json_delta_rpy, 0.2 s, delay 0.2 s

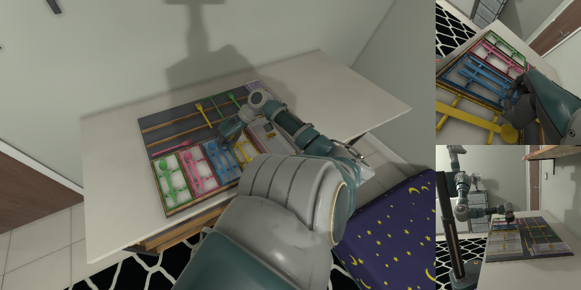R 296 -430 58, 6 9 -99, 56 82 11, 0, tips 18 36 106, 20 54 108, 7 45 65, -10 42 58, -21 41 53. Base. Head -56 55. Camera 91 -65 657, 32 -47 -82, -83 -56 0

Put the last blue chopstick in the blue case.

{"arm": {"position": {"x": -1.2, "y": 1.2, "z": -3.9}, "rotation": {"roll": 0.2, "pitch": 0.0, "yaw": 0.6}}}
